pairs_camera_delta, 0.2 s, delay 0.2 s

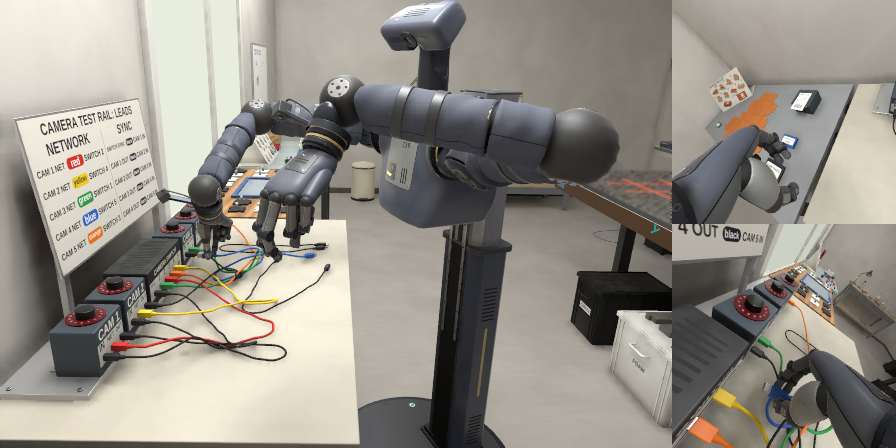R -330 75 1276, -8 95 31, 0 -31 95, 10, tips 15 36 124, 24 60 125, 6 61 125, -10 43 56, -22 42 51. L -74 28 695, -8 94 34, 56 -24 79, 33, tips 15 -22 124, 23 -71 125, 6 -71 125, -10 -40 66, -22 -39 59. Base. Camera 544, 1 -95 -31

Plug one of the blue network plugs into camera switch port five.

R: position x=-5 y=+1 z=+1 rotation rx=-0.1 ry=+0.1 rz=+0.3 grip=-10 thumb thumb_x=+3 thumb_y=+16 thumb_z=-5 index index_x=-1 index_y=-6 index_z=-2 middle middle_x=+0 middle_y=-7 middle_z=-3 ring ring_x=+0 ring_y=+0 ring_z=+0 little little_x=+0 little_y=+0 little_z=+0 | L: position x=+0 y=+0 z=+0 thumb thumb_x=+0 thumb_y=+0 thumb_z=+1 index index_x=+0 index_y=+1 index_z=+0 middle middle_x=+0 middle_y=+0 middle_z=+0 ring ring_x=+0 ring_y=+0 ring_z=+0 little little_x=+0 little_y=+0 little_z=-1
